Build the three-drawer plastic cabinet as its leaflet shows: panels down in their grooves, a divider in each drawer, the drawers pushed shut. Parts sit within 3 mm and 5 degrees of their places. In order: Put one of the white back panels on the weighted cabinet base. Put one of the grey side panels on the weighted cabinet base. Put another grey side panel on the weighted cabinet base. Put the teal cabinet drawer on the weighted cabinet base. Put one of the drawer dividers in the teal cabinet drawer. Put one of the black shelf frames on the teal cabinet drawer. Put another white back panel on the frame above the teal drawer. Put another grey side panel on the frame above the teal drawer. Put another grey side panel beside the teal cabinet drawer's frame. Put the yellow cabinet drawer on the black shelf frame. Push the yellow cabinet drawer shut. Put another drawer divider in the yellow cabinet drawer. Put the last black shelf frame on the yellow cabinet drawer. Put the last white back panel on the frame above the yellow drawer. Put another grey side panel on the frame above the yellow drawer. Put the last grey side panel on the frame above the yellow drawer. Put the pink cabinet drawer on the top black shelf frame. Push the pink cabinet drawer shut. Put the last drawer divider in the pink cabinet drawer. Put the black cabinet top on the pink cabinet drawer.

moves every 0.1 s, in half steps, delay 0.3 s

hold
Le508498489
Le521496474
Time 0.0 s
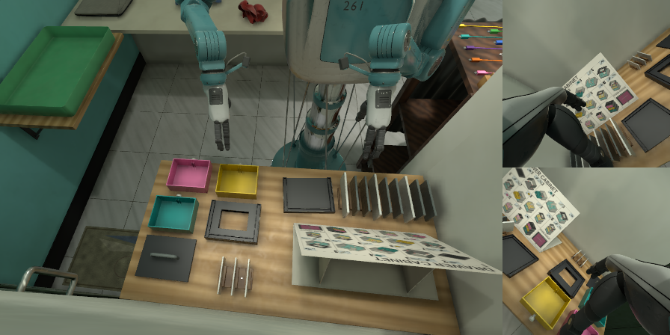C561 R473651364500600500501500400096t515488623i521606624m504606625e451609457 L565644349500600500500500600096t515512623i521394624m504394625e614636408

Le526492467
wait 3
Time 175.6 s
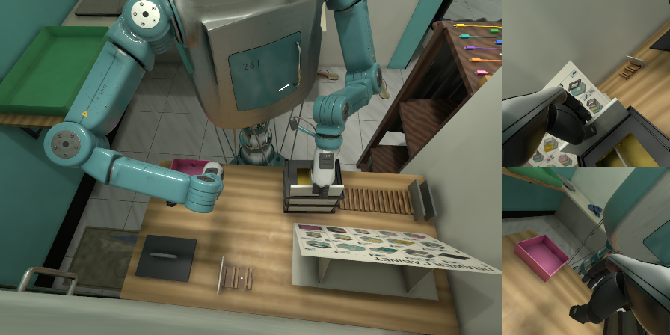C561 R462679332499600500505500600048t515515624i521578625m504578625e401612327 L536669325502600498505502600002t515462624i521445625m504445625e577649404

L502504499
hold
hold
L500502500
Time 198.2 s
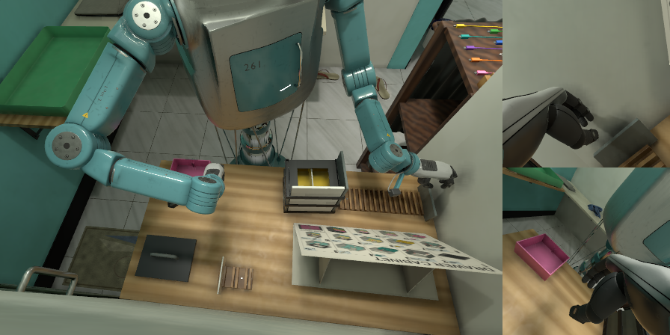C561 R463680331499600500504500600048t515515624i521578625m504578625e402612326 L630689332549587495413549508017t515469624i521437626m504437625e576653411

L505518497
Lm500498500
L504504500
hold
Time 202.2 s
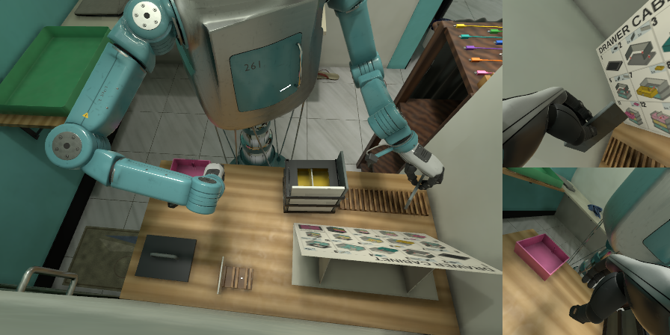C561 R463680331500600500504500600048t515515624i521578625m504578625e402612326 L605670327527595485426530560002t515463624i522447625m504445625e583652419

L451460495504536500500
L451462495504536500500
L452464497503536501500
L453466498503538501500
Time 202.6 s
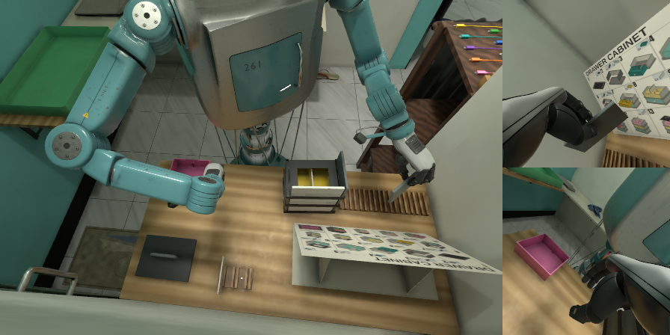C561 R463679331500600500504500600048t515515624i521578625m504578625e402612326 L594661326523595481445529579002t515463624i522447625m504445625e587650420

L455470499504538500500
L455472499504536500500
L455476499504534500500
L458478500504534500500
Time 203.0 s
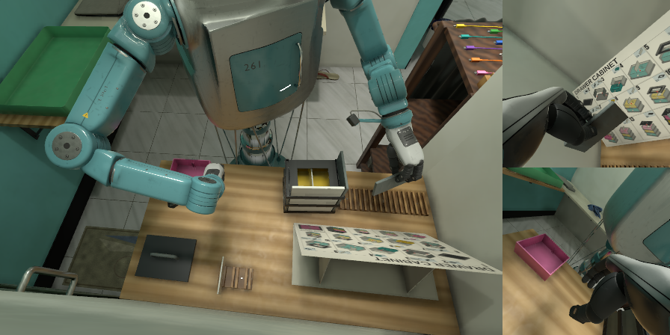C561 R463680331499600500504500600048t515515624i521578625m504578625e402612326 L584653325518596478469527591002t515463624i522447625m504445625e591647419

L461480501504534500500t502486495i498510496
L461482503504534500500
L460484504504536500500
L458484505504536500500
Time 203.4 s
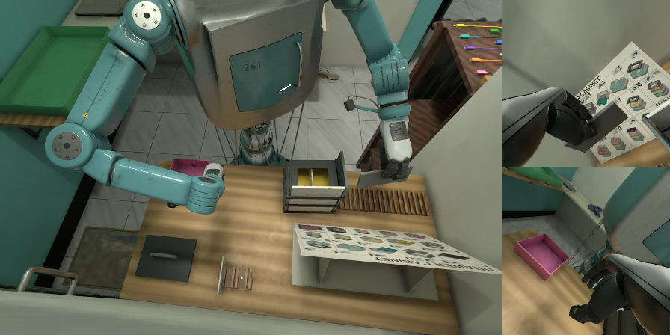C561 R463680331499600500504500600048t515515624i521578625m504578625e402612326 L574648325513597477493524597002t515463624i522447625m504445625e595645416

L458486505504536500500
L459488507504536498500
L459490507505536497500
L457492507505538497500
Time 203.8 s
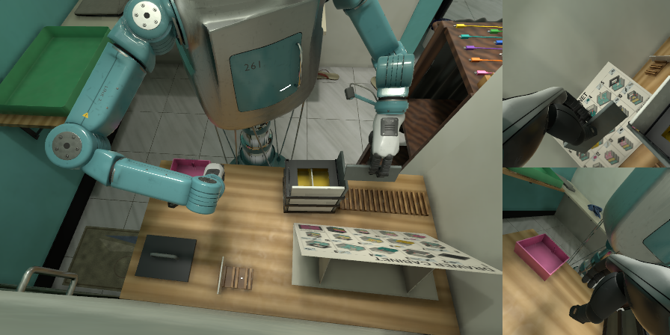C561 R463679331499600500504500600048t515515624i521578625m504578625e402612326 L565645326507597478519520596002t515463624i521446625m504446625e597641413

L455492508504538500500
L456494510504536500500m500504499
L456494510505536497500
L456494510505536497500
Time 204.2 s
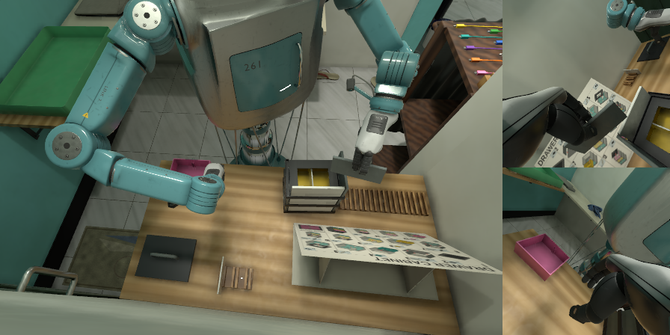C561 R463680331499600500504500600048t515515624i521578625m504578625e402612326 L556643328504598480544517588002t515463624i521446625m504446625e599639409

L454494511504538498500
L454496511504536498500
L453498514504536498500
L452498512504536498500
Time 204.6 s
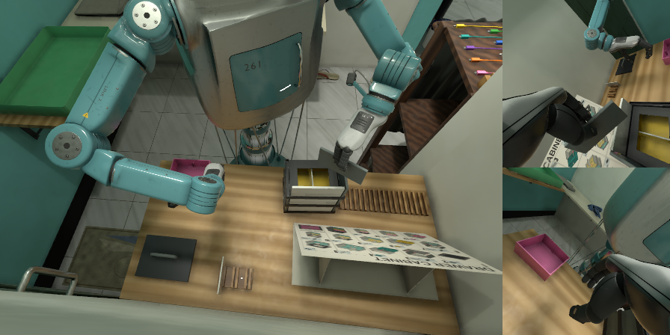C561 R463680331499600500504500600048t515515624i521578625m504578625e402612326 L547642330500598483566513574002t515463624i521446625m504446626e598636405

L453502514505536497500
L453502514505538497500
L453506514504538498500
L452512512504536498500
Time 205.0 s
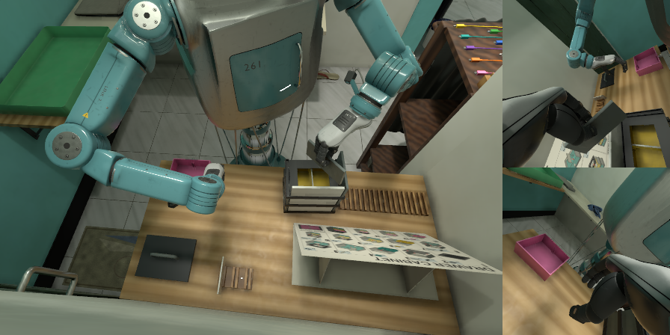C561 R463679331499600500504500600048t515515624i521578625m504578625e402612326 L537641333498599485584510554002t515463624i520446625m504446626e596634399

L455518513504536498500
L457524512504536498500
L459534511504536498500
L465546510504534498500
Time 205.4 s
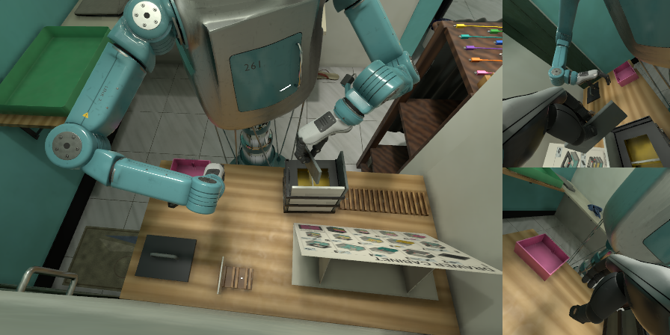C561 R463679331499600500504500600048t515515624i521578625m504578625e402612326 L526643336496599489595507529002t516463624i520446625m504446626e592633392

L475556508504528498500
L485562505504520498500
L493562503502512499500t500486495
L498552501500506500500
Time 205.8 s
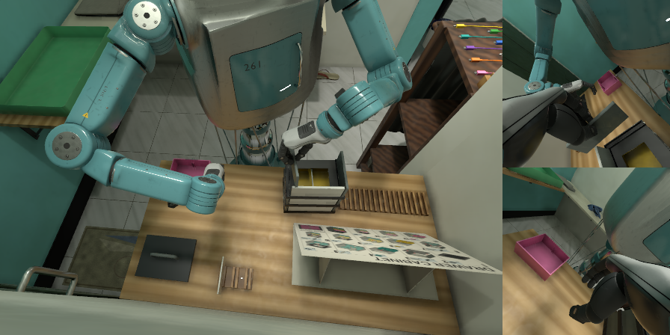C561 R463680331499600500504500600048t515515624i521578625m504578625e402612326 L518651339496600493600505504002t516463624i520446625m504446626e587634389

L500542500
L500522500
L500508500
hold
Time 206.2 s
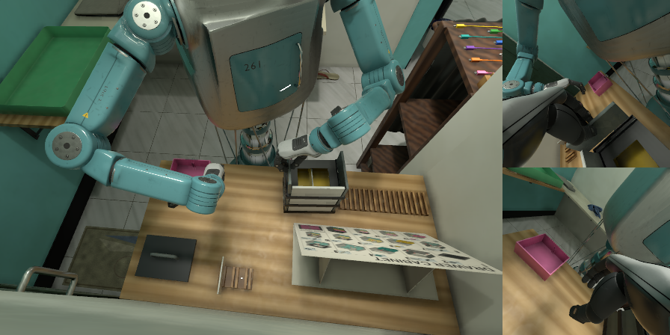C561 R463679331499600500504500600048t515515624i521578625m504578625e402612326 L517663339496600495600504496002t515463624i520446625m504446626e584637390

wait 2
L503502501
L506504504499498503500
L511504504498498505500
L511504504498498505500
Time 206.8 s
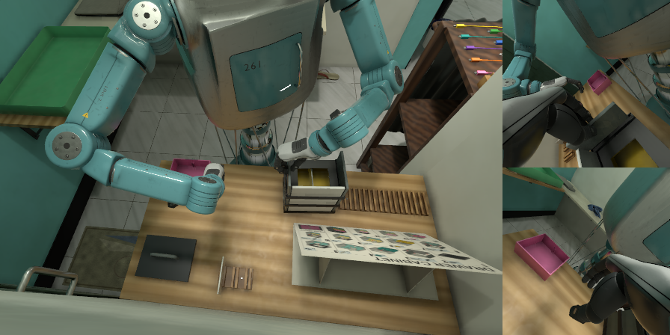C561 R463679331499600500504500600048t515515624i521578625m504578625e402612326 L517665339496600495600504496002t515463624i520446625m504445626e584638391

L508506503498500505500
L504510503499500503500
L502510504
L501508506
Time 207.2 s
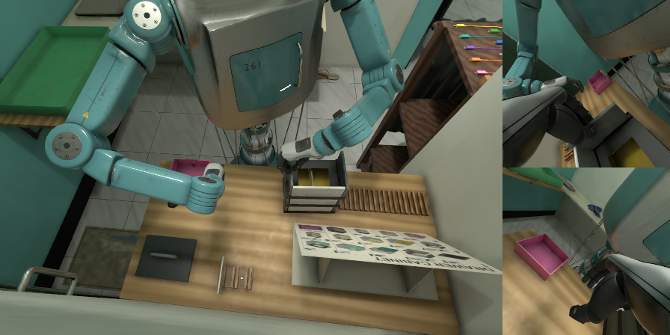C561 R463679331499600500504500600048t515515624i521578625m504578625e402612326 L519666340492599493600507497002t515463624i520446625m504445626e585639394

L500506504502500499500
L500504500506500499500
L500506496509500500500
L501508493509500500500
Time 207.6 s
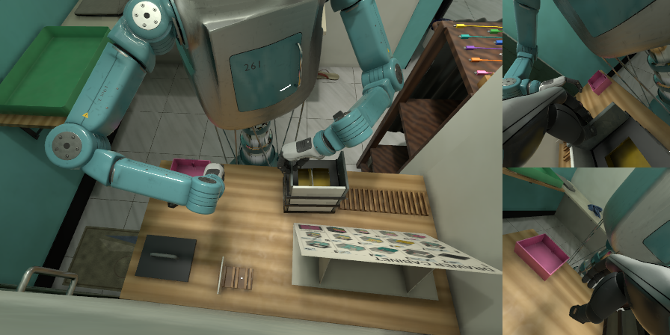C561 R463679331499600500504500600048t515515624i521578625m504578625e402612326 L519668341492599493600508497002t515463624i520446625m504445626e586640396

L501510493
L500500500500500500500
hold
hold
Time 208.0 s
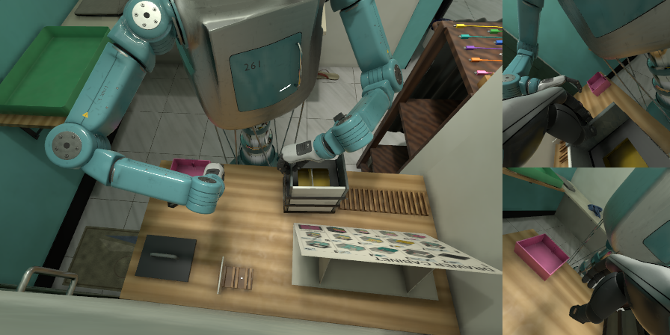C561 R463679331500600500504500600048t515515624i521578625m504578625e402612326 L519668340492600499600508497002t515463624i520446625m504445626e585640394

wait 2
Lt501487496i500511496m500505497
L501496497502500499500
L501488497
L496484497
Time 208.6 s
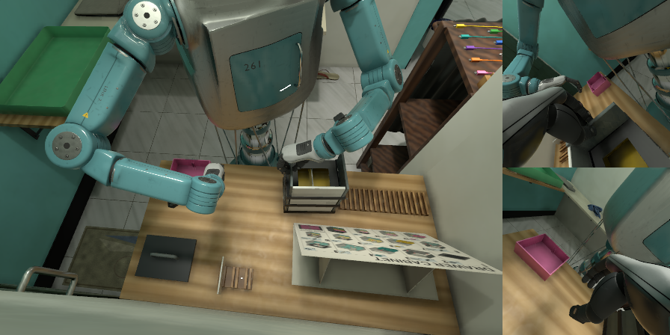C561 R463679331500600500504500600048t515515624i521578625m504578625e402612326 L519668340492600498600508497002t515463624i520446625m504445626e585640394

L493488499498498501500
L490494498496496500500
L488496499494496501500
L488496499496498500500
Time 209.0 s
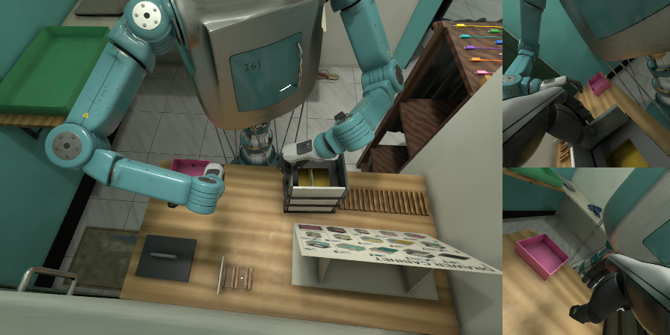C561 R463679331499600500504500600048t515515624i521578625m504578625e402612326 L519666340492600499600508497002t515464624i522448625m504445625e585639393

L495500498
hold
hold
hold
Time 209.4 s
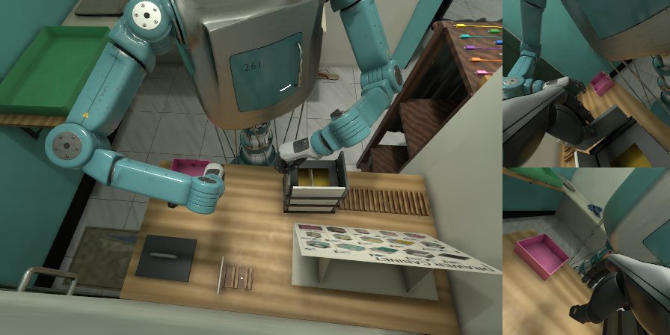C561 R463679331499600500504500600048t515515624i521578625m504578625e402612326 L517665340492600496600508499002t515464624i522448625m504445625e584639393

hold
L500502500502498499500
L504506500503494496500
L506508499504492494500
L504510500502494495500
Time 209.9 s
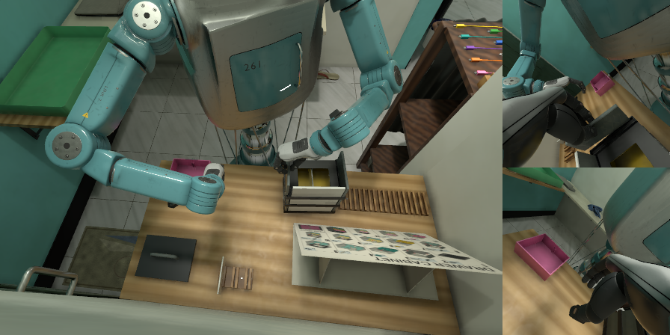C561 R463679331499600500504500600048t515515624i521578625m504578625e402612326 L516665339492600495600508500002t515464624i522448625m504445625e584639393

L501510502
L500508504
L501504506
L500504504504500500500
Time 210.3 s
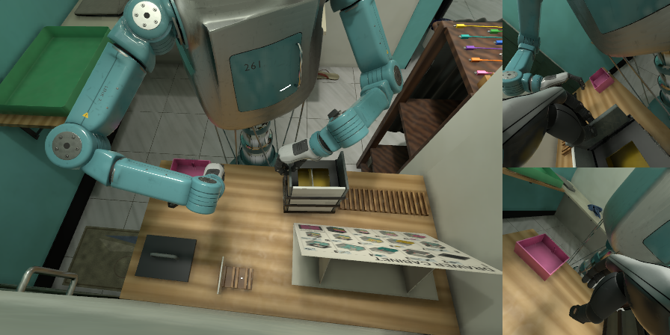C561 R463679331499600500504500600048t515515624i521578625m504578625e402612326 L517667339496600497600505504002t515464624i522448625m504445625e584640393

L499506498507500501500
L499506494509500500500
L501506493506500499500
L499506494
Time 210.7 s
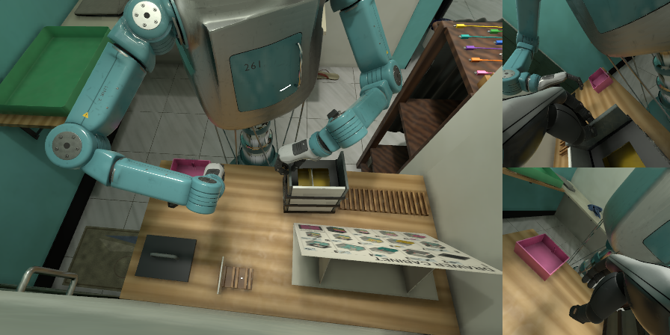C561 R463679331499600500504500600048t515515624i521578625m504578625e402612326 L517668340496600499600505504002t515464624i522448625m504446625e584640394

L499506498
hold
L500504500
hold
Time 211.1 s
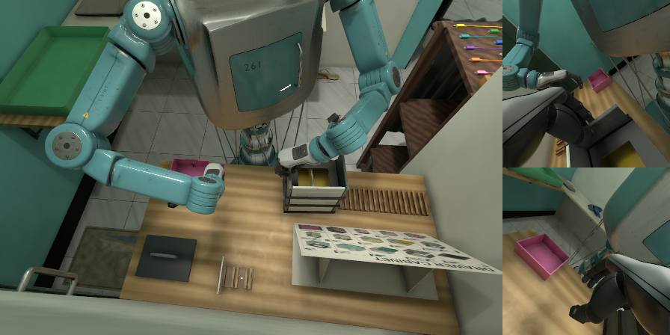C561 R463679331499600500504500600048t515515624i521578625m504578625e402612326 L517670339496600503600504504002t515464624i522448625m504446625e583640392

hold
Lt502485495i498510495m501504498
L502502499
hold
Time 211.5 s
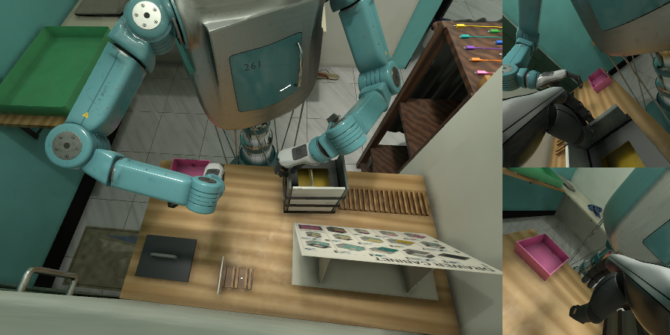C561 R463679331499600500504500600048t515515624i521578625m504578625e402612326 L517670339496600502600504504002t515464624i522448625m504446625e583640392

L502502499502500499500t501492498i500505498m500502499
Lt500501500i501500500m499500500
Li501499500m499499500
Lt500502500i501499500m500498500
Lt500502500i500498500m500497500
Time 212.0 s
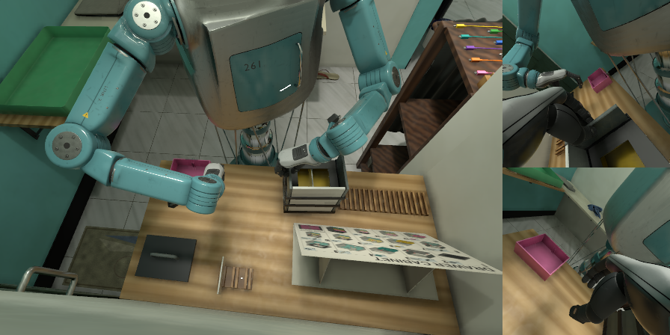C561 R463679331499600500504500600048t515515624i521578625m504578625e402612326 L518670339496600503600504504003t515464624i520447625m504445625e583640392

Lt500502500i500497500m500497500
Lt500505500i500492500m500494500
Lt500503500
Lt501501500
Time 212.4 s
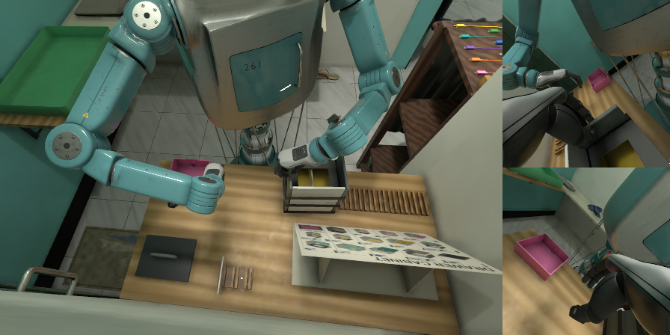C561 R463680331499600500504500600048t515515624i521578625m504578625e402612326 L518670339496600503600504504008t515467625i521445625m504443625e583640392

Li500498501
hold
hold
hold
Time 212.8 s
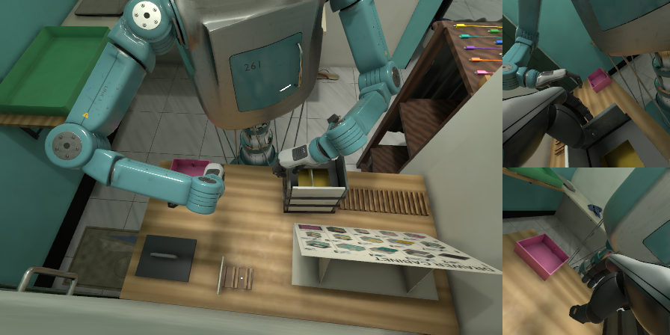C561 R463679331499600500504500600048t515515624i521578625m504578625e402612326 L518670339496600503600504504017t515470625i521438625m504438625e583640392

R485510514t500495500i500505500m500505500 L500488500
R467520527t500490500i500511500m500511500 L500478500
R448530545500502500500t500485500i500516500m500516500 L498470501
R437538557t500482500i500517500m500518500 L500468500
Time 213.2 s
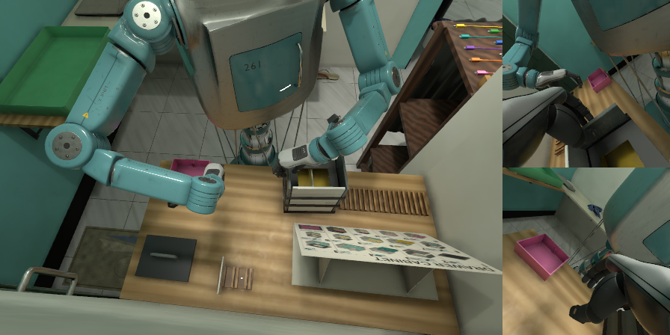C561 R463680332500600500504500600048t515515624i521578625m504578625e402612326 L518670339496600503600504504017t515469625i521438626m504438625e583640392

R431542569500504500500t500482499i500517499m500518500 L511462499497496499500
R431542573503504501500t501482496i500517496m500518497 L524460499496490495500
R426536571503504501500t500482493i500517493m501518494 L550464498494484492500
R425530565502504499500t500485492i500514492m501515492 L572474497492480488500
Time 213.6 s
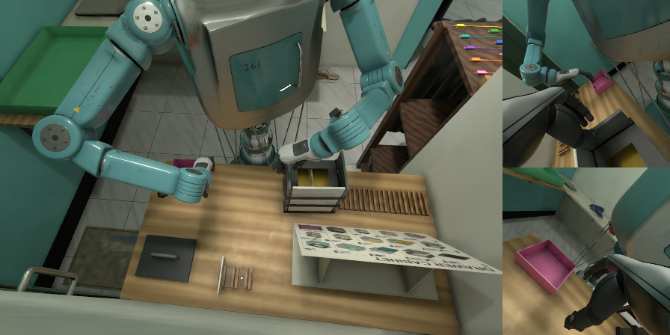C561 R452687342499600500506500600084t515498625i521596626m504596626e394611332 L518664339496600503600504505017t515469625i521438626m504438625e583638390

R435532549499504498500t499490494 L590486494490476489500
R451538532m500504497 L601496493489474487500
R473540518499502498500t500499499 L606504493491474486500
R489536505 L607508493492476484500
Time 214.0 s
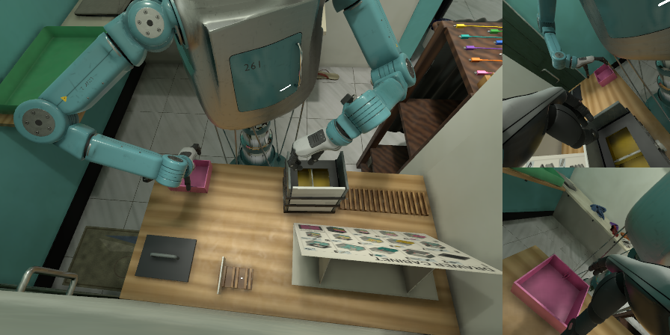C561 R436694356499600501509499600096t515477618i522616618m504617619e383607341 L530657338503600497599498517017t515469625i521438626m504438625e590635393

R498522501 L605514492492478484500
R500508500 L602518491490478485500
L599524490490478485500
R500500500 L599530490491478482500
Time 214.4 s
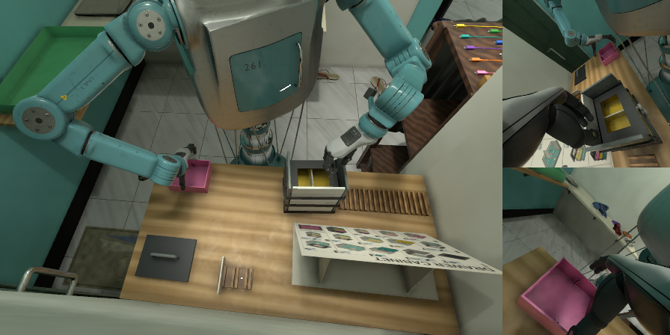C561 R431702359500600500510500599096t515475616i522618616m504619618e381607344 L553658337514599492593490535017t515469625i521438626m504438625e601632403

L599536490491476482500
L598542491491476482500
L596546492490476483500
L594550492490476485500
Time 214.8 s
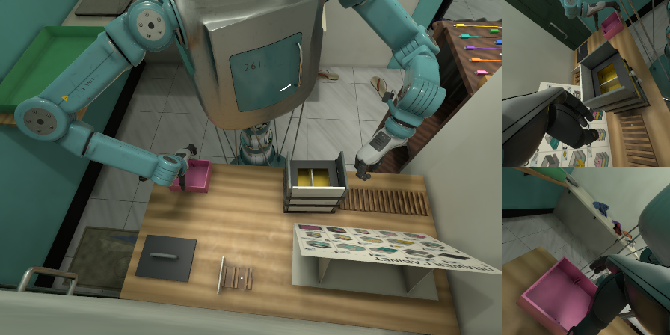C561 R431702360500600500510500599096t515475616i522618616m504619618e381607344 L574663334527596489584482551017t515469625i521438626m504438625e608629412

L593550495490476485500
L592550493490476485500
L586544494491480486500
L575534495492484488500
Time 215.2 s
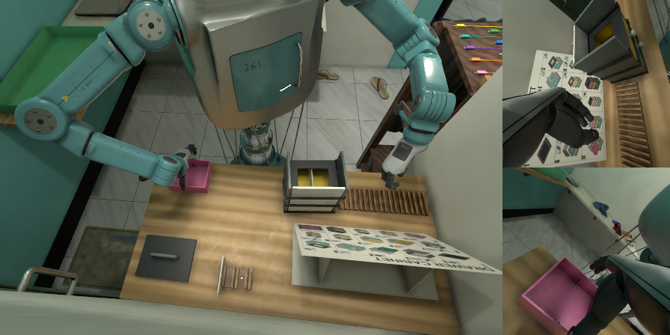C561 R431702360500600500510500599096t515475616i522618616m504619618e381607344 L595673332539591488572478566017t515469625i521438626m504438625e611629420

L558522496494488492500
L540512496496492495500
L521506499
hold
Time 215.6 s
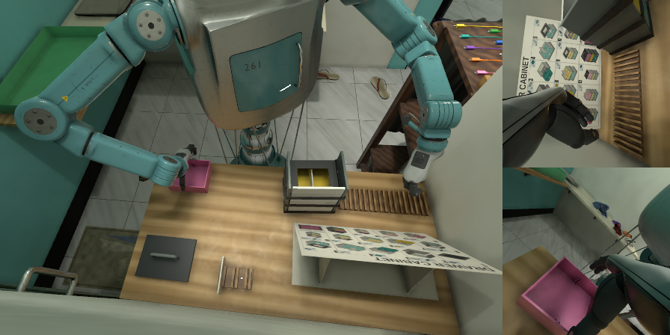C561 R431702360500600500510500599096t515475616i522618616m504619618e381607344 L613681331549587489560476577017t515469625i521438626m504438625e611630424

hold
hold
R493510503
R487518504
R488524503
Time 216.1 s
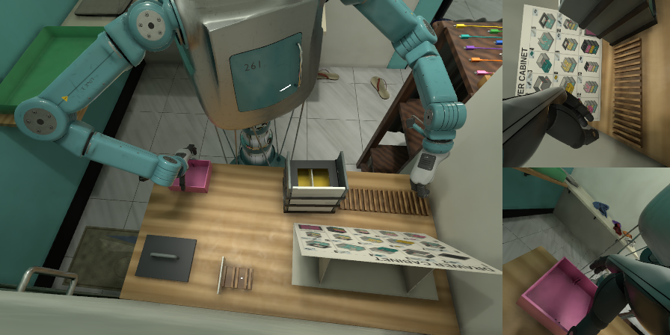C561 R431702360500600500510500599096t515475616i522618616m504619618e381607344 L617682331550586489558476578017t515469625i521438626m504438625e611630424

R495524503t500501501i500497502m500497502
R498522501t500505503i500495503m500495503
R500518500m500495503
R500512500i500495503m500495503
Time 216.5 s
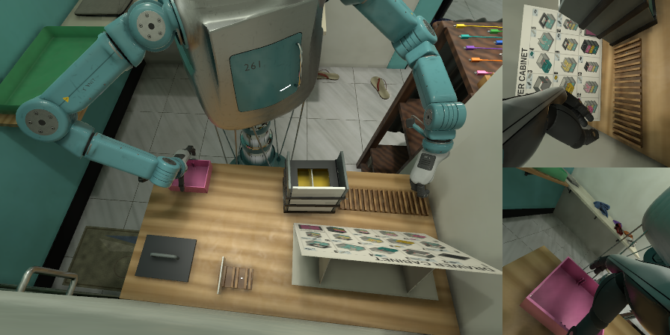C561 R429706360500600500510500599096t515475616i522618616m504619618e381608344 L617682331550586489558476578017t515469625i521438626m504438625e611630424

Rt500502501m500496503
Rt500502501i500496503m500496503
Ri500496503m500495503
Rt500502501i500495503m500494503
